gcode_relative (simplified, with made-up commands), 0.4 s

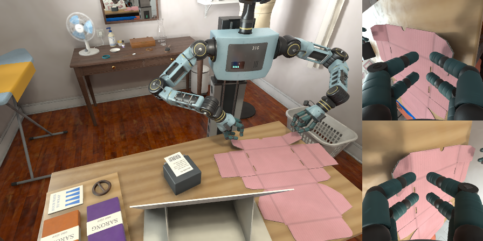R 385 -88 864, 0 66 -75, -2 75 66, 14, tips 19 -17 129, 19 13 128, -19 13 128, -19 -14 128. L 373 212 864, 6 -66 -75, -4 75 -67, 14, tips 18 17 129, 19 -13 129, -19 -13 129, -19 14 128. Base. Camera 1134 -413 1520, -80 6 -60, 9 100 -2

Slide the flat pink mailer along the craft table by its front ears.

T1 G91 G1 X-18.5 Y-25.5 Z-43.1 A8.4 B-5.0 C-7.4 S33.3
T1 M100 (thumb) 0.0 -8.1 2.8
T1 M100 (index) 0.0 13.7 3.7
T1 M100 (middle) 0.0 13.7 3.7
T1 M100 (ring) 0.0 -14.1 3.8
T2 G91 G1 X-20.4 Y21.5 Z-43.4 A-7.8 B-5.1 C7.5 S34.3
T2 M100 (thumb) 0.0 10.7 3.2
T2 M100 (index) 0.0 -14.7 3.7
T2 M100 (middle) 0.0 -14.7 3.7
T2 M100 (ring) 0.0 12.9 3.2
